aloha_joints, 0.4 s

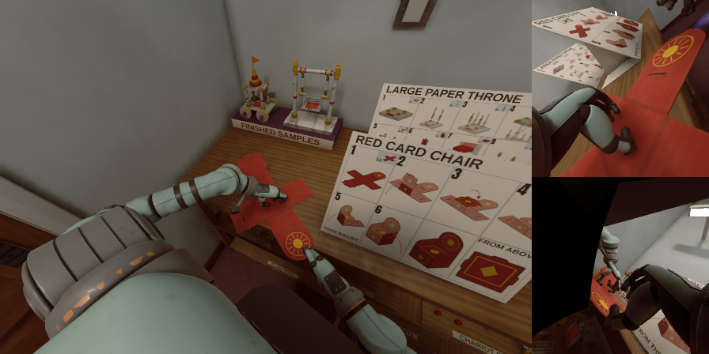R joints 26 33 -71 120 -26 -20 62, 281 95 35, 28 67 -69, 27 64 72, 18, tips 14 18 91, 14 61 92, 5 37 62. L joints -6 55 -7 121 84 -51 -14, 378 274 2, 14 -14 -98, -68 70 -20, 17, tips 14 -19 89, 14 -61 92, 5 -37 62. Torso joints 220. Base. Head 39 44. Camera 131 52 558, 45 45 -77, 62 -78 -10
[-0.099, 0.964, -0.124, 2.106, 1.459, -0.891, -0.252, 0.21, 0.014, -0.019, 0.089, 0.014, -0.061, 0.092, 0.005, -0.037, 0.062, 0.447, 0.574, -1.244, 2.100, -0.457, -0.347, 1.083, 0.22, 0.014, 0.018, 0.091, 0.014, 0.061, 0.092, 0.005, 0.037, 0.062, 0.220, 0.000, 0.000, 0.000, 0.681, 0.769]

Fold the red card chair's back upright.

[-0.100, 0.945, -0.116, 2.097, 1.464, -0.905, -0.266, 0.23, 0.013, -0.017, 0.092, 0.014, -0.060, 0.092, 0.005, -0.037, 0.062, 0.297, 0.478, -1.126, 1.953, -0.657, -0.093, 1.027, 0.22, 0.014, 0.018, 0.091, 0.014, 0.061, 0.092, 0.005, 0.037, 0.062, 0.219, 0.000, 0.000, 0.000, 0.680, 0.769]
